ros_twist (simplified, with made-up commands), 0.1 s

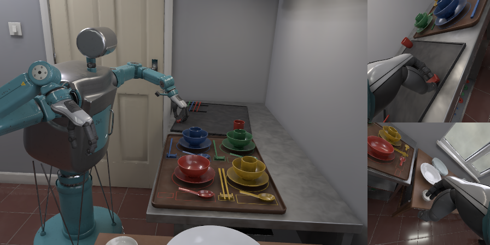R 331 -466 202, 0 0 -100, 94 -34 0, 48, tips 15 15 124, 21 78 126, 4 78 125. L 468 347 23, 0 0 -100, -93 37 0, 14, tips 15 -33 124, 21 -61 125, 4 -63 125. Base. Camera 731 -1157 553, -15 93 -34, 98 17 3

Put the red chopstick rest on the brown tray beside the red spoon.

right_twist: {linear: {x: 0.000, y: 0.000, z: 0.000}, angular: {x: 0.00, y: 0.00, z: 0.00}}
right_gripper: {position: 0.048}
right_thumb: {thumb_x: 0.000, thumb_y: 0.000, thumb_z: 0.000}
right_index: {index_x: 0.000, index_y: 0.000, index_z: 0.000}
right_middle: {middle_x: 0.000, middle_y: 0.000, middle_z: 0.000}
left_twist: {linear: {x: 0.006, y: 0.000, z: 0.022}, angular: {x: 0.00, y: 0.00, z: 0.00}}
left_gripper: {position: 0.000}
left_thumb: {thumb_x: 0.001, thumb_y: -0.019, thumb_z: -0.001}
left_index: {index_x: 0.004, index_y: 0.012, index_z: 0.001}
left_middle: {middle_x: 0.006, middle_y: 0.013, middle_z: 0.005}
cmd_vel: {linear: {x: 0.000, y: 0.000}, angular: {z: 0.00}}
